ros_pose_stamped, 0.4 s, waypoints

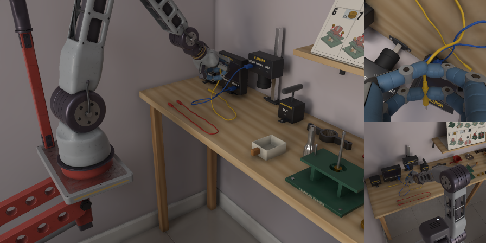R 888 72 144, 70 9 -71, -49 78 -39, 0, tips 22 -3 129, 18 7 130, -18 9 130, -18 -9 130. Base. Camera 38 -1042 655, 46 77 -45, 85 -53 -3
pose: {position: {x: 0.8885, y: 0.0725, z: 0.1443}, orientation: {x: -0.322, y: 0.867, z: -0.088, w: 0.371}}
gripper: {position: 0.0000}
thumb: {thumb_x: 0.0222, thumb_y: -0.0027, thumb_z: 0.1289}
index: {index_x: 0.0184, index_y: 0.0067, index_z: 0.1303}
middle: {middle_x: -0.0184, middle_y: 0.0089, middle_z: 0.1297}
ring: {ring_x: -0.0184, ring_y: -0.0092, ring_z: 0.1297}
base: {forward: 0.0000, left: 0.0000, turn_left: 0.000}

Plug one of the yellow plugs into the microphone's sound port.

pose: {position: {x: 0.8946, y: -0.0343, z: 0.1270}, orientation: {x: -0.141, y: 0.932, z: -0.070, w: 0.325}}
gripper: {position: 0.0005}
thumb: {thumb_x: 0.0176, thumb_y: 0.0217, thumb_z: 0.1042}
index: {index_x: 0.0184, index_y: -0.0321, index_z: 0.0902}
middle: {middle_x: -0.0184, middle_y: -0.0280, middle_z: 0.0926}
ring: {ring_x: -0.0184, ring_y: 0.0278, ring_z: 0.0924}
base: {forward: 0.0002, left: 0.0000, turn_left: 0.000}
